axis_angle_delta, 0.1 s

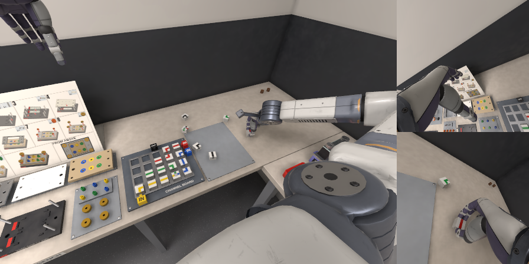R 393 -570 888, 0 0 -100, 74 -68 0, 24, tips 15 26 124, 24 65 126, 7 66 125, -10 40 64, -21 39 58. L 624 -30 1294, 0 0 -100, -100 0 0, 96, tips 15 12 123, 21 -106 124, 4 -106 125, -13 -107 122, -28 -104 102. Base. Camera 114 -49 1431, 56 -42 -71, -61 -79 0

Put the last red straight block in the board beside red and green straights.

right position: 0.2 0.6 3.2; rotation: 0.00 0.00 1.00 2.0; gripper: 1.0; thumb: 0.1 0.8 -0.2; index: -0.1 -0.5 -0.1; middle: 0.0 -0.2 -0.1; ring: 0.0 0.0 -0.3; little: 0.0 0.0 -0.3
left position: 0.0 0.0 0.0
base: 0.0 0.0 0.0
